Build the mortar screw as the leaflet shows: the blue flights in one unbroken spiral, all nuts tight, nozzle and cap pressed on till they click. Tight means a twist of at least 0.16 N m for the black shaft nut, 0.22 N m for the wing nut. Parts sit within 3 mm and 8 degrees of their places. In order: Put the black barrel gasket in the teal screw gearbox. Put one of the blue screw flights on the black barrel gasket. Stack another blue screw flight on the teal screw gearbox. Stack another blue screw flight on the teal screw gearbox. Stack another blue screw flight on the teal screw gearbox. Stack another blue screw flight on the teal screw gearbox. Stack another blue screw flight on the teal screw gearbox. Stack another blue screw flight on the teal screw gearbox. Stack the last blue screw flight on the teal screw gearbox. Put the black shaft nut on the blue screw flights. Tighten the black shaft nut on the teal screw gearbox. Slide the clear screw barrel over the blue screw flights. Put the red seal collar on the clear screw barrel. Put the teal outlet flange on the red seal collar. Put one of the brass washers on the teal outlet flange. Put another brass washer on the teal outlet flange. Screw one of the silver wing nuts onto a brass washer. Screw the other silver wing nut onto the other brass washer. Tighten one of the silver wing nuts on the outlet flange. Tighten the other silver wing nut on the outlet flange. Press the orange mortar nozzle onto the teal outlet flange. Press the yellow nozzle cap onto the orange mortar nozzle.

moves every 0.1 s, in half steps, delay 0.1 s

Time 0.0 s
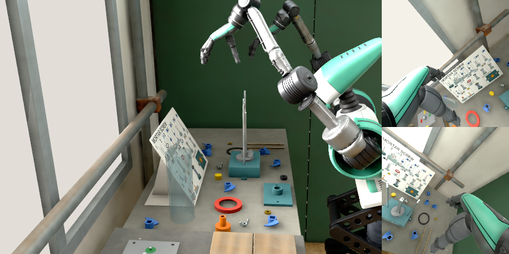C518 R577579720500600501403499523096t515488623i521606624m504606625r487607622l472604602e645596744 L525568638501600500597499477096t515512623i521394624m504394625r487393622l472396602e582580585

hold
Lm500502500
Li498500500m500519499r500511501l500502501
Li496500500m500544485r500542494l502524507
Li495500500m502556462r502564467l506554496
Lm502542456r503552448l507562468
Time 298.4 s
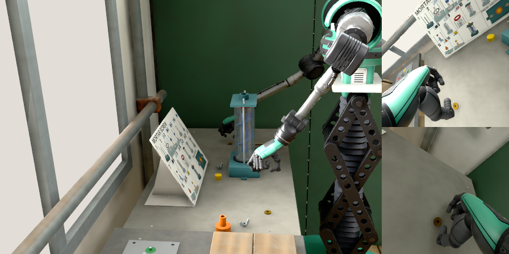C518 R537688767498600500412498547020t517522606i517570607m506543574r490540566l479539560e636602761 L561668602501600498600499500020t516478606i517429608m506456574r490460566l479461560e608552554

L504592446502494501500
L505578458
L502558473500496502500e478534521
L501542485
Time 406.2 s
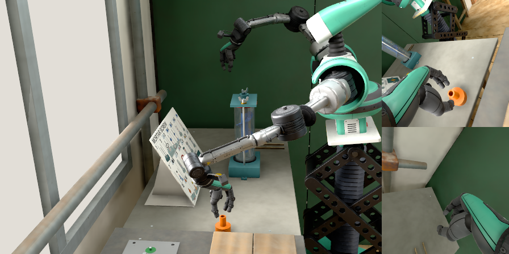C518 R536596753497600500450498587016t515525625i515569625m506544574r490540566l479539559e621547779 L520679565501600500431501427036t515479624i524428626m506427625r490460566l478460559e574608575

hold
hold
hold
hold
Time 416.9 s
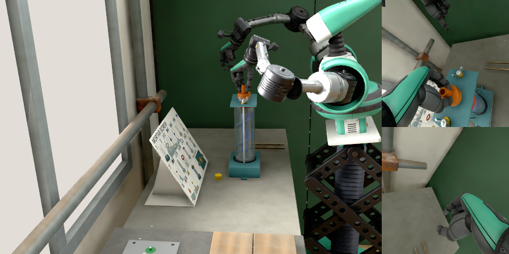C518 R536596753497600500450498587016t515525625i515569625m506544574r490540566l479539559e621547779 L550607689501600499561499421014t515471624i524443625m506440625r490457556l478458551e566578586

R500500500 Lt500501500i500498500m500498500
L502494500t500502500i500498500m500497500
L502480500t500505500i500493500m500494500r500501501l500501501
L503462497t500502500i500495500m500498500r500501502
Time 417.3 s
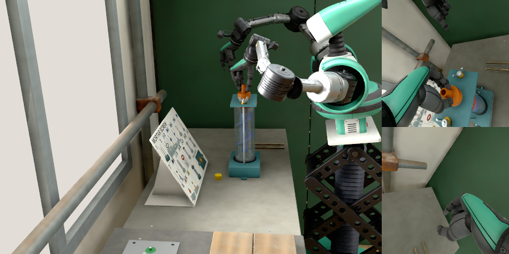C518 R536596753497600500450498587016t515525625i515569625m506544574r490540566l479539559e621547779 L550605689501600499561499421021t514474625i524439625m507436625r490457556l478459551e566577587

L512452483t500505500i500490500m500493500r500502506l501502505e512480489
L513454468500504502500t501509500i500488500m500489500r500500505l501501504e521482477
L475484452500512502500t501507500i500489500r500501503
L427518443500518502500r500500502l500500502
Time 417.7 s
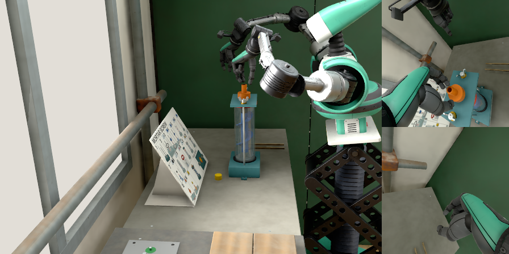C518 R536595753497600500450498587016t515525625i515569625m506544574r490540566l479539559e621547779 L550597683499600500558500418041t515482625i524426626m507426625r490458561l479460555e569575582

L396544440500522500500t500501500r500500502
L393554445500524498500r500500502l500500502
L412578455500522498500r500500502
L432600464500518500500r500500502l500500502
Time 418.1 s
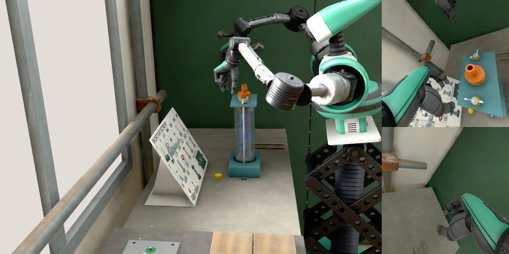C518 R536596753497600500450498587016t515525625i515569625m506544574r490540566l479539559e621547779 L531606673501600500546500411044t515483625i524424626m507424625r490459563l478461557e571583578

L455618473498514500500e509540486
L471626480498512500500r500501501e511536485
L482630486500510500500r500501501l501500501e508538490
L485632489500508500500e505540495
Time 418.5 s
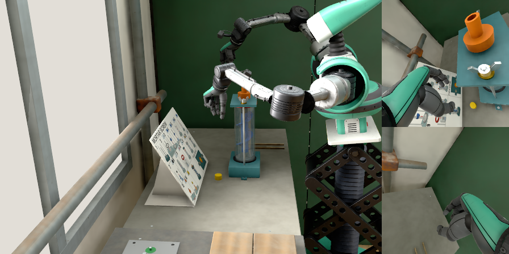C518 R536596753497600500450498587016t515525625i515569625m506544574r490540566l479539559e621547779 L523631668501600499536499407044t515483625i524424625m507424625r490459565l478461559e572591575

L490634490500506502500
L494632493500506502500
L499630494500506500500
L499624496
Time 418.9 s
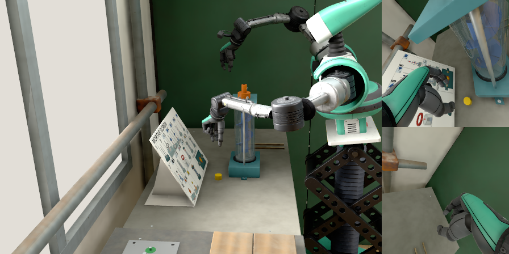C518 R536596753497600500450498587016t515525625i515569625m506544574r490540566l479539559e621547779 L521659666501600499532499405044t515483625i524424625m507424625r490460566l479461559e573600574

L499612496500504502500e498534511
L500594498e495526513
L500568498
L502546500
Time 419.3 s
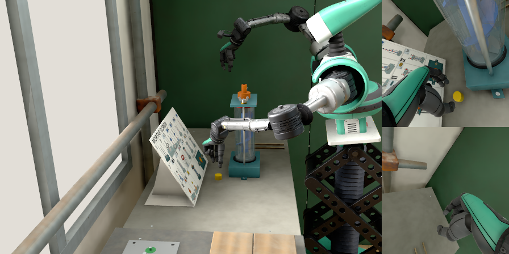C518 R536596753497600500450498587016t515525625i515569625m506544574r490540566l479539559e621547779 L521681665501600499529499404044t515483625i524424625m507424625r490460566l479461559e572607577

L502522500
hold
L500500500
hold
L500500500
L500508500
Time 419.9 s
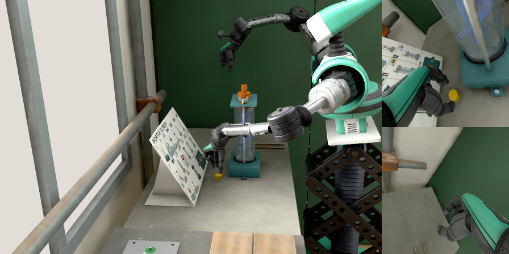C518 R536596753497600500450498587016t515525625i515569625m506544574r490540566l479539559e621547779 L521685665501600499529499404044t515483625i524424625m507424625r490460566l479461559e572610578

L500518500501500498500
L500530500
L500536502
L502534500
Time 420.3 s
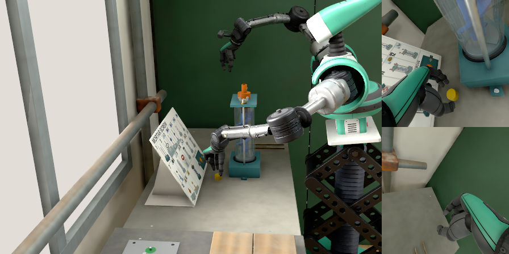C518 R536596753497600500450498587016t515525625i515569625m506544574r490540566l479539559e621547779 L521688665502600500529499404044t515483625i524424626m507424625r490460566l479461559e572611579

L500524500
L500510500
hold
hold
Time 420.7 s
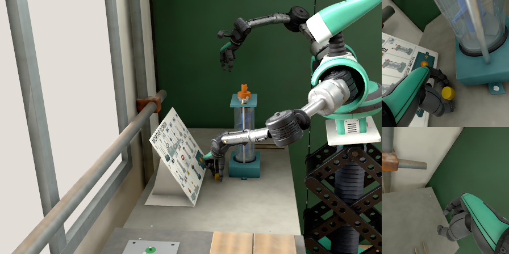C518 R536596753497600500450498587016t515525625i515569625m506544574r490540566l479539559e621547779 L521694665502600500529499404044t515483625i524424625m507424625r490460566l479461559e572614580

L500500500t500497500i500503500m500502501
Lt500494500i500505500m500504501
Li500505500m500505500
Lt500495500i500505500m500506500
Lt500495500i500505500m500506500
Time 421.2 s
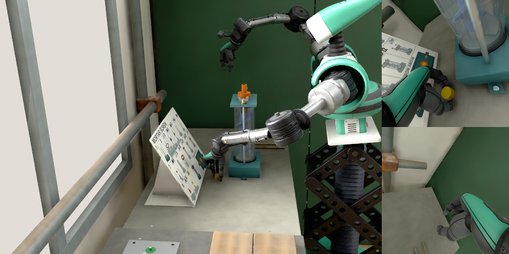C518 R536596753497600500450499587016t515525625i515569625m506544574r490540566l479539559e621547779 L521694665502600500529499404035t515478625i524428625m507428626r490460566l479461559e572614580

Lt500495500i500505500m500505500
Lt500495500i500506500m500506500
Lt500495500i500506500m500506500
Lt500499500i500501500m500501500
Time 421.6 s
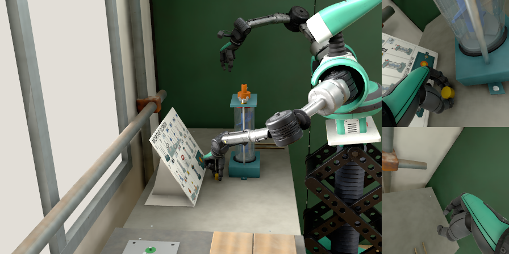C518 R536596753497600500450498587016t515525625i515569625m506544574r490540566l479539559e621547779 L521694665502600500529499404025t515474625i524434626m507433626r490460566l479461559e572614580

Lt500492498i499503499m500503498
Lt501485496i499505498m499505497r500500497l500500497
Lt501481494i499508497m499508496
Lr500500497
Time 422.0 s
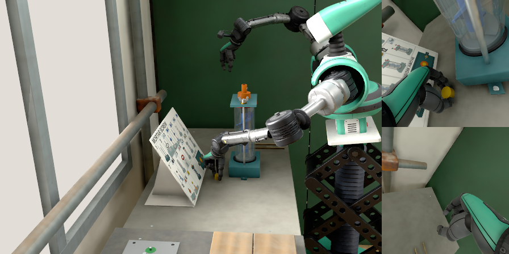C518 R536596753497600500450499587016t515525625i515569625m506544574r490540566l479539559e621547779 L521694665502600500529499404023t515472625i524435626m506434625r490460564l479461558e572614580

Lt502482495i499510498m500509497r500500497l501499498
Li498510498l501499498
Lr500500497l501499498
Lr500500497l500500498
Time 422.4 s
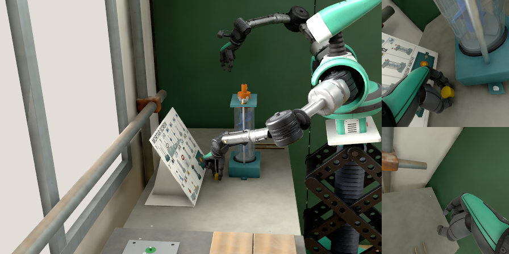C518 R536596753497600500450498587016t515525625i515569625m506544574r490540566l479539559e621547779 L521694665502600500529499404022t515472624i524435626m506435625r490460561l479460555e572614580

L500496500
L500478500r500499497l500500498
L500454500
L500424500
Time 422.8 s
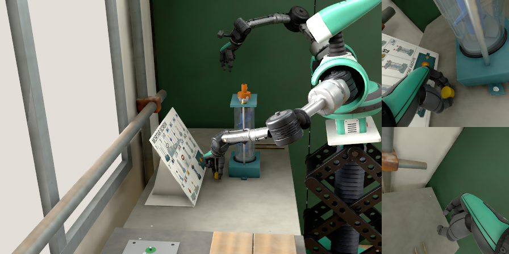C518 R536596753497600500450499587016t515525625i515569625m506544574r490540566l479539559e621547779 L521691665502600500529499404022t515472624i524435626m506435625r490459558l479460553e572613580

L502402500500498500500r500499499l500499499e504458481
L502382500500496500500
L500370500500496500500
L500366500500496500500t501482495r499499499
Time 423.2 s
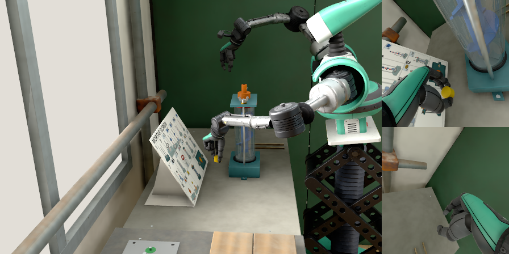C518 R536596753497600500450499587016t515525625i515569625m506544574r490540566l479539559e621547779 L521670665501600500531500405022t515472624i524435626m506435625r490458557l478459551e573606576

L502366501500496498500
L505366503500494498500e499456496
L505366505500494500500e496454501
L510366508500494500500e493456506
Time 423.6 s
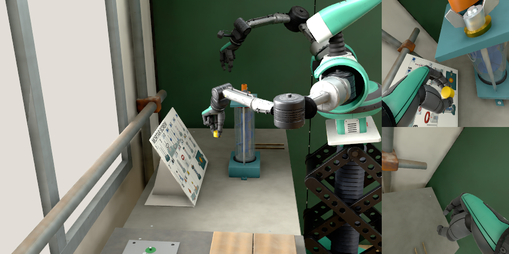C518 R536596753497600500450499587016t515525625i515569625m506544574r490540566l479539559e621547779 L521643666501600500535500406022t515472624i524435626m506435625r490458556l478458551e574597573

L515368511500494498500e490460510
L523370519500492498500e487458515
L533374527500490500500
L550388540498490500500
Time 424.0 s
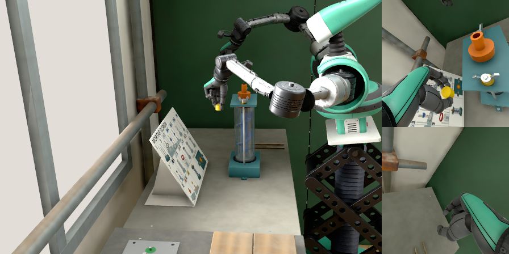C518 R536596753497600500450498587016t515525625i515569625m506544574r490540566l479539559e621547779 L525616669501600500540500408022t515472624i524435626m506435625r490458556l478458551e572588575

L567402552498488500500
L583428565500486498500
L590450569500484500500e484454537
L580462562500478500500
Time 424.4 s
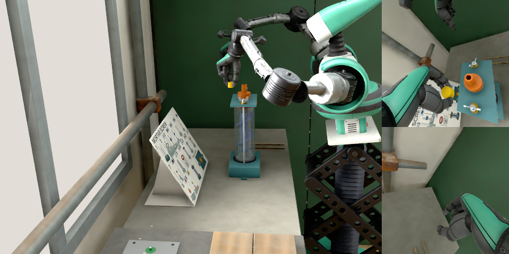C518 R536596753497600500450498587016t515525625i515569625m506544574r490540566l479539559e621547779 L539598680501600500548499412022t515472624i524435626m506435625r490458556l478458551e569580581

L563468549500476500500
L537492528501482498500
L515518511501490498500
L502524501
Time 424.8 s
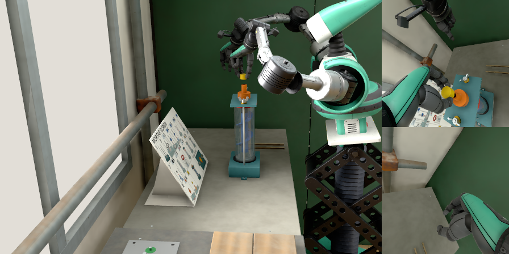C518 R536596753497600500450499587016t515525625i515569625m506544574r490540566l479539559e621547779 L550595688501600500560499420022t515472624i524435626m506435625r490458556l478458551e566572588

hold
hold
L500498500
hold
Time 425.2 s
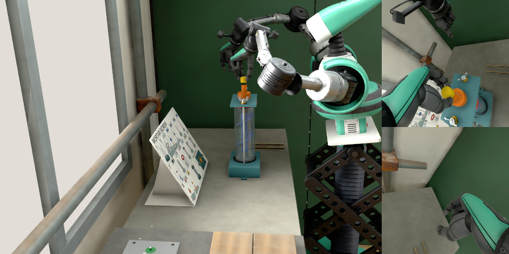C518 R536596753497600500450498587016t515525625i515569625m506544574r490540566l479539559e621547779 L550596688502600500560499420022t515472624i524435626m506435625r490458556l478458551e566573588

L500504498
L500508498
L500510498
L500510500
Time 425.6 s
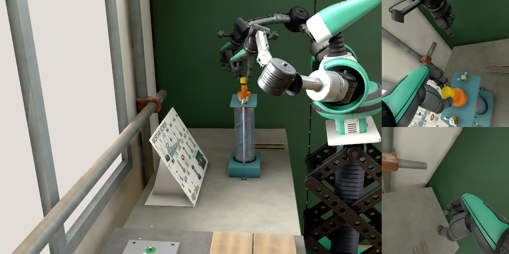C518 R536596753497600500450498587016t515525625i515569625m506544574r490540566l479539559e621547779 L550597688502600500560499420022t515472624i524435626m506435625r490458556l478458551e566574587

L500510500
L500510500
L500510500
L500510500t503482495i499510497r500499500
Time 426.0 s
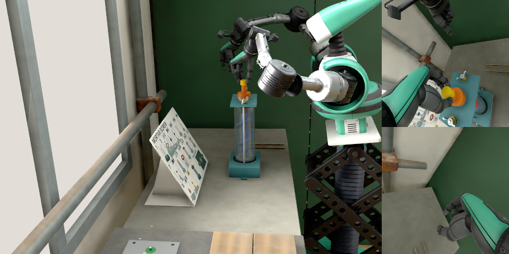C518 R536596753497600500450499587016t515525625i515569625m506544574r490540566l479539559e621547779 L550599688502600500560499420022t515472624i524435626m506435625r490458556l478458551e566574587

L500510500
L500510500
hold
L502502500
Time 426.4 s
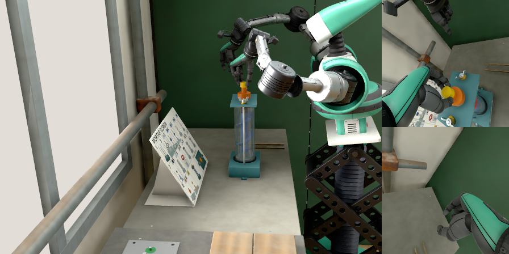C518 R536596753497600500450499587016t515525625i515569625m506544574r490540566l479539559e621547779 L550602688502600500560499420022t516472624i524436626m506435625r490457556l478458551e566576587

hold
hold
L500504500
L500510500
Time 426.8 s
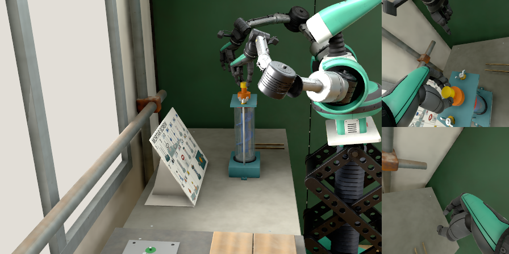C518 R536596753497600500450498587016t515525625i515569625m506544574r490540566l479539559e621547779 L550602688501600500560499420022t516472624i524436626m506435625r490457556l478458551e566576586

L500514500
L500516500
L500516500
hold
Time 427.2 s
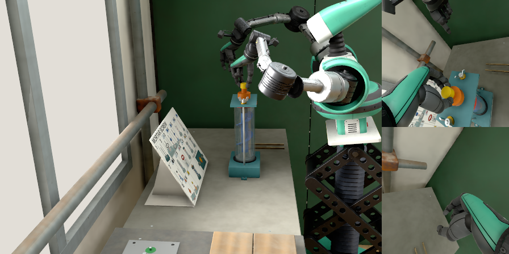C518 R536596753497600500450498587016t515525625i515569625m506544574r490540566l479539559e621547779 L550603688501600501561500420021t515472624i524436625m506436625r490457556l478458551e566576586

hold
L500508500498500500500
L500502500
L500498500
L500494500e502490501
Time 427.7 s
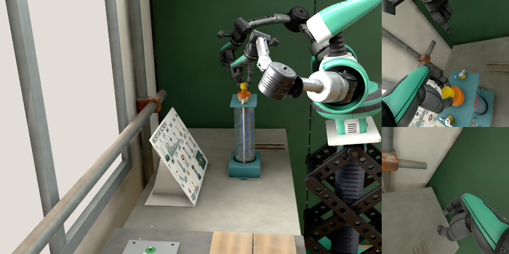C518 R536596753497600500450498587016t515525625i515569625m506544574r490540566l479539559e621547779 L550603688500600500561500420021t516472625i524436625m506435625r490457556l478458551e566576586

L500494500
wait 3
Lt501491498i499505499m500504499
Lt500499500i500500501m500500501
Lt500501500i500499500m500499500
